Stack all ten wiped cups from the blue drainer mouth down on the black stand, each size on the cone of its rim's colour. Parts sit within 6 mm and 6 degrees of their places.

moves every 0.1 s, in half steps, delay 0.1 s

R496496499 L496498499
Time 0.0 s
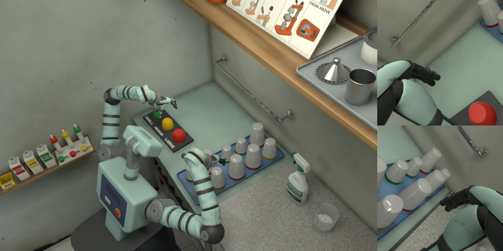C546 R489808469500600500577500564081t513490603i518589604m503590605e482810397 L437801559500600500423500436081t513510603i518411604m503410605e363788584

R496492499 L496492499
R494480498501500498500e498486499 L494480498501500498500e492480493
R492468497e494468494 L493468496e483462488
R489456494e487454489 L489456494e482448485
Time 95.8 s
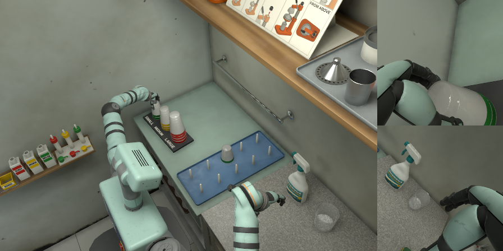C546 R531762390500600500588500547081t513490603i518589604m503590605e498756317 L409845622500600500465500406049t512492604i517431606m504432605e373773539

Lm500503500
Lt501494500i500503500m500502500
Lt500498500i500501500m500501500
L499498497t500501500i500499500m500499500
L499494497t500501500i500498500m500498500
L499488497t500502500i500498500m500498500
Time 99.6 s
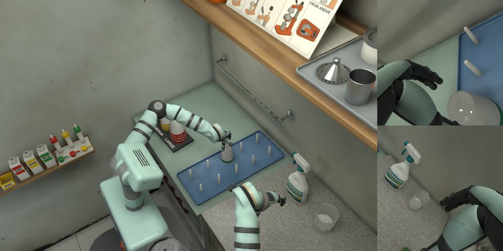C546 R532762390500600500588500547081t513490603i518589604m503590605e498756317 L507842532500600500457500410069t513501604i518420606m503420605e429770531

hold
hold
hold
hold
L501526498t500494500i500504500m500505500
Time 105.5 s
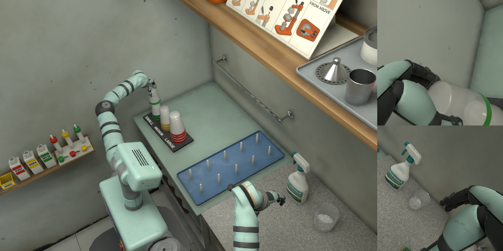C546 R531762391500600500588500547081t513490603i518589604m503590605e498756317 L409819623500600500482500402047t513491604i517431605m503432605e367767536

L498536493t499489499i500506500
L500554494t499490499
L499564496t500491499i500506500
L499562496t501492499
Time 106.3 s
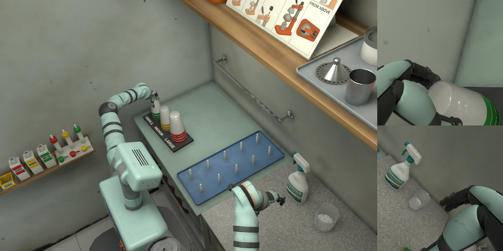C546 R531762391500600500588500547081t513490603i518589604m503590605e498756317 L409840622500600500482500402048t512491604i518430605m503431605e370771538

Lm500503500
hold
hold
L498498499t501494500i500503500m501503500
L499496497t500498500i500501500m500501500
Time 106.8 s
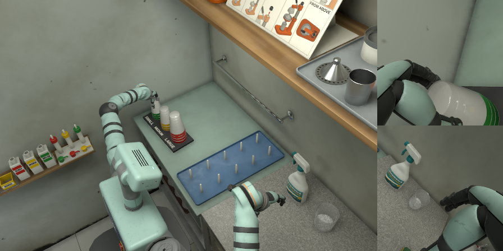C546 R531762391500600500588500547081t513490603i518589604m503590605e498756317 L409841622500600500482500402049t512492604i518430606m503431605e370772538

L499494497t500501500i500499500m500499500
L499488497t500501500i500498500m500498500
L499470497t500502500i500498500m500498500
L498450495t500502500i500497500m500497500
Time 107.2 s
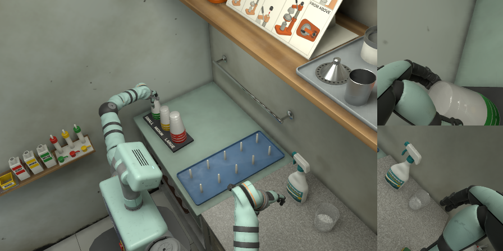C546 R531762391500600500588500547081t513490603i518589604m503590605e498756317 L409839622500600500482500402052t512493604i518428606m503429605e370771538

L496426486t500506500i500494500m500494500
L496414473t500510500i500489500m500489500
L493420453t501510500m500489500
L490432435
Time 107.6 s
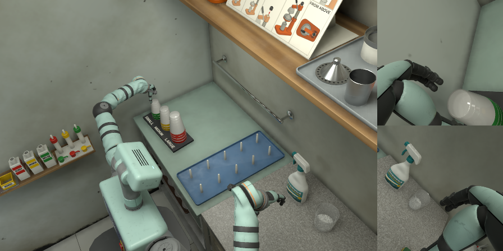C546 R531762391500600500588500547081t513490603i518589604m503590605e498756317 L408824618500600500482500402068t512501605i518419606m503421606e364768535

L486446417
L484460404e431496455
L485474402e435502455
L486482404
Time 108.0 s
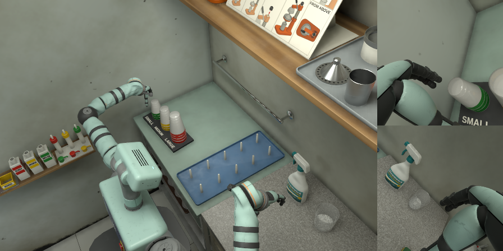C546 R531762391500600500588500547081t513490603i518589604m503590605e498756317 L406814600500600501482501402077t513505604i518416606m503416606e350765525

L489488422
L492494444
L496496469
L498498489
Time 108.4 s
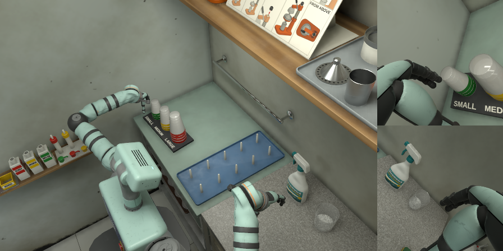C546 R531762391500600500588500547081t513490603i518589604m503590605e498755317 L404812585500600501482501402077t513505604i518416606m503416606e340765517

hold
hold
hold
L499496497
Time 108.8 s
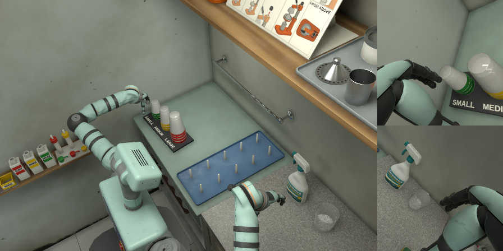C546 R531762391500600500588500547081t513490603i518589604m503590605e498755317 L404812585500600500482500402077t513505604i518416606m503416606e340765516

hold
hold
hold
hold
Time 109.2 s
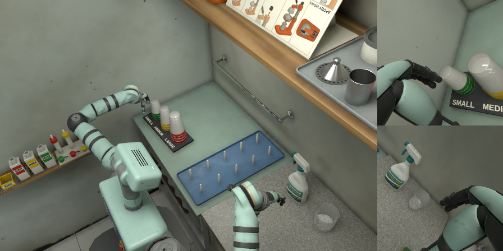C546 R531762391500600500588500547081t513490603i518589604m503590605e498755317 L404812585500600500482500402077t513505604i518416606m503416606e340765516

hold
hold
hold
hold
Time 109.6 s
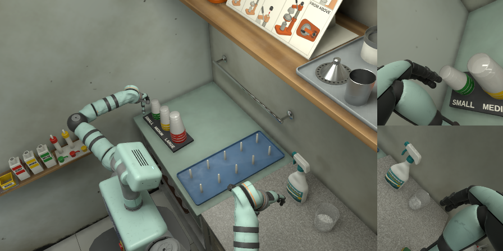C546 R531762391500600500588500547081t513490603i518589604m503590605e498755317 L404812585500600500482500402077t513505604i518416606m503416606e340765516

done
